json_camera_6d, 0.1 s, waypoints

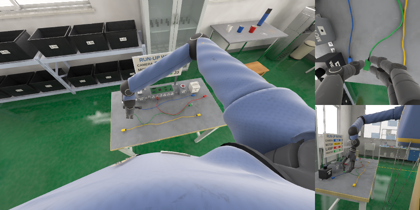R -232 65 903, -22 33 92, -1 94 -34, 11, tips 0 -18 176, 15 15 178, -15 15 178. Camera 883, 0 -53 -85
{"arm": {"position": [-0.232, 0.065, 0.903], "rotation": [0.976, 0.085, 0.200, -0.013, 0.940, -0.340], "gripper": 0.011, "thumb": [0.000, -0.018, 0.176], "index": [0.015, 0.015, 0.178], "middle": [-0.015, 0.015, 0.178]}}

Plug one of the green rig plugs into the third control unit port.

{"arm": {"position": [-0.176, 0.047, 0.915], "rotation": [0.938, 0.302, 0.167, -0.243, 0.921, -0.303], "gripper": 0.000, "thumb": [0.000, -0.011, 0.173], "index": [0.015, 0.010, 0.176], "middle": [-0.015, 0.008, 0.176]}}
